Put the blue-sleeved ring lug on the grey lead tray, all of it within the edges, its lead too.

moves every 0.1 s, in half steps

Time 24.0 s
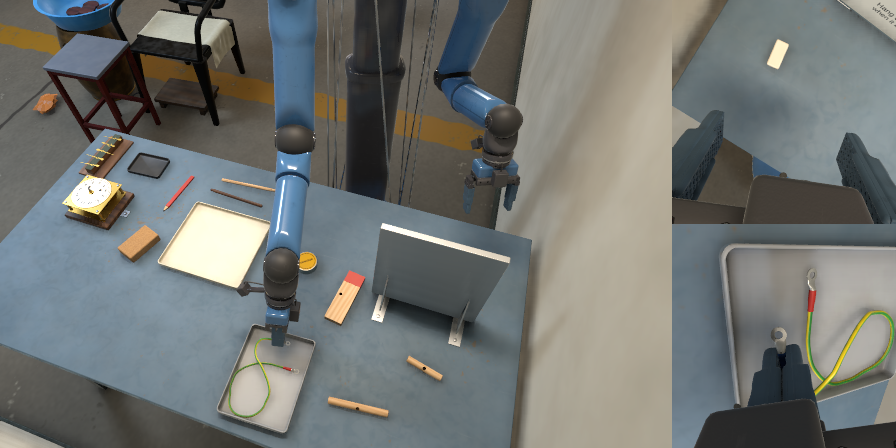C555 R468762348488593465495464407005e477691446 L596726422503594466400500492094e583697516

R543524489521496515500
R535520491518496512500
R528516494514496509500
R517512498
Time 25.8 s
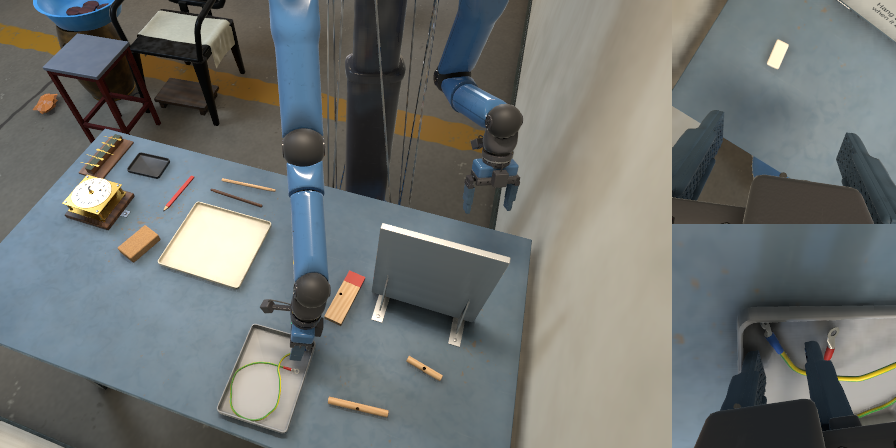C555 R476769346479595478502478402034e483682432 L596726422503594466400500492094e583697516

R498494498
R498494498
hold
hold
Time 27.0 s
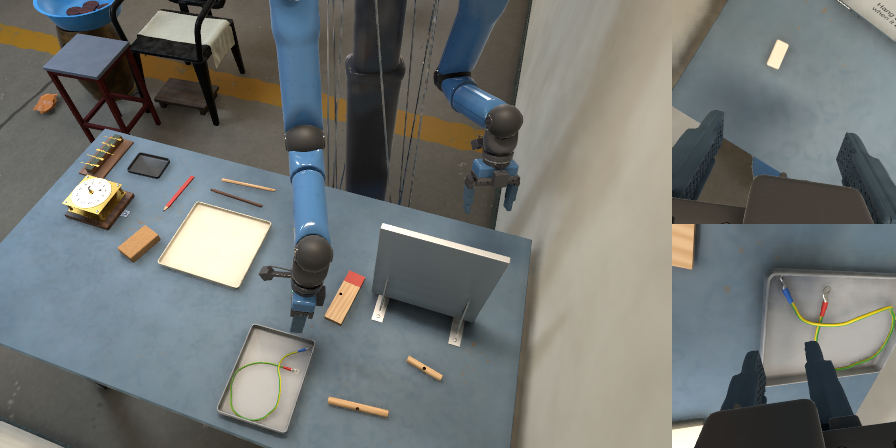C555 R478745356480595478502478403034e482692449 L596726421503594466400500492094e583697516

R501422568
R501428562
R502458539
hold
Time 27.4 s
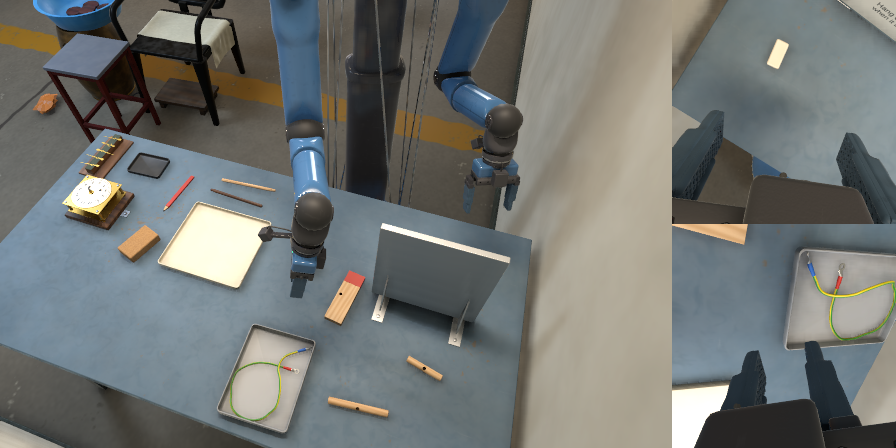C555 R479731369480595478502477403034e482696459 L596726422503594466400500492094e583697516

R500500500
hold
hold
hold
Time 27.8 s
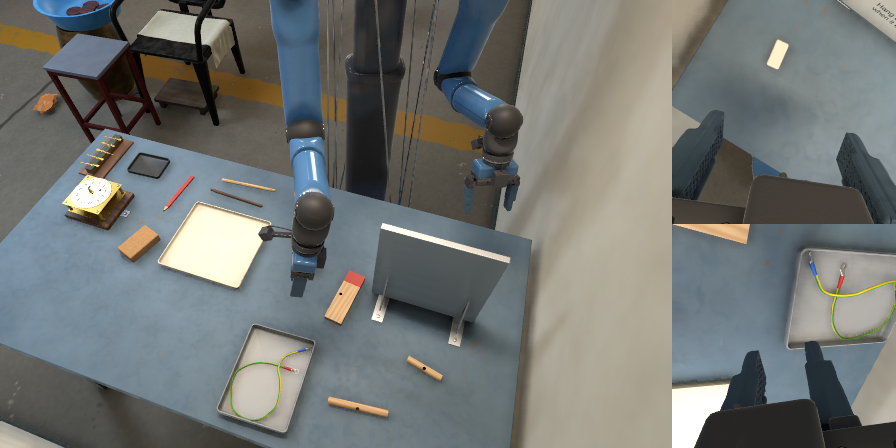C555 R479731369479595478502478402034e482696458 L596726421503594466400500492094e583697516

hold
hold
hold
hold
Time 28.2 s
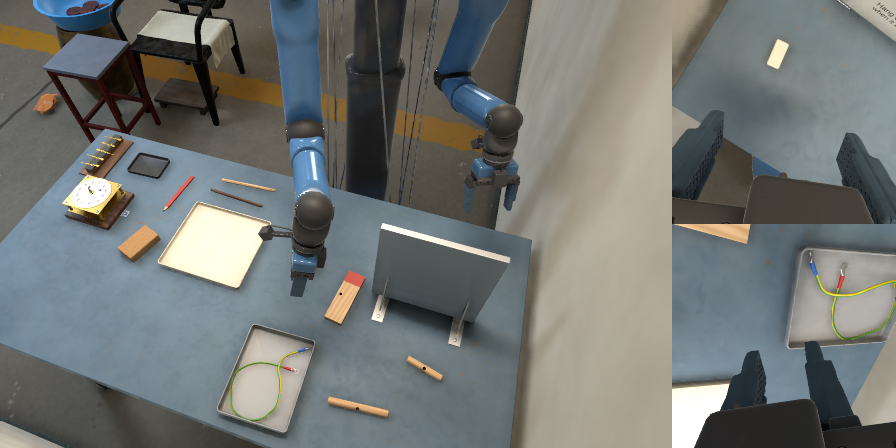C555 R479731369479595478502478402034e482696458 L596726422503594466400500492094e583697516

hold
hold
hold
hold
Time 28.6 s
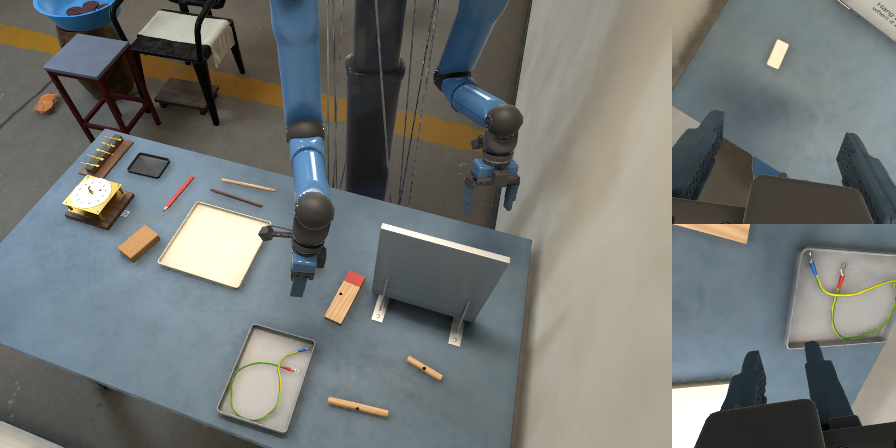C555 R479731369479595478502478402034e482696458 L596726422503594466400500492094e583697516

hold
hold
hold
hold
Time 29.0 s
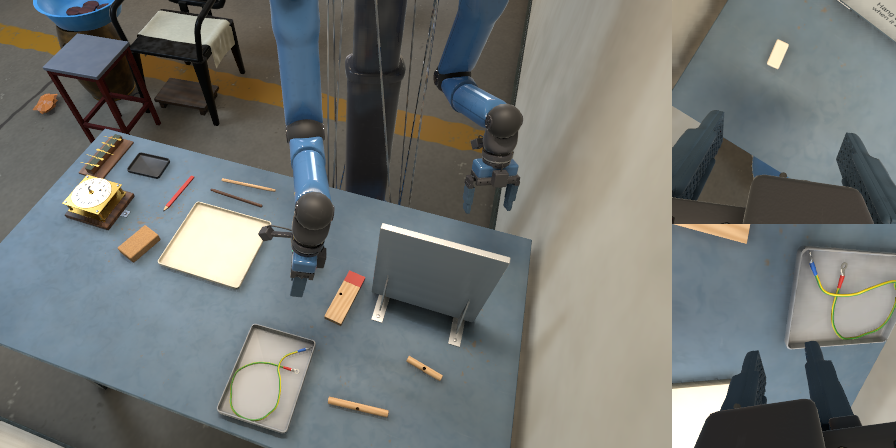C555 R479731369479595478502478402034e482696458 L596726422503594466400500492094e583697516

done
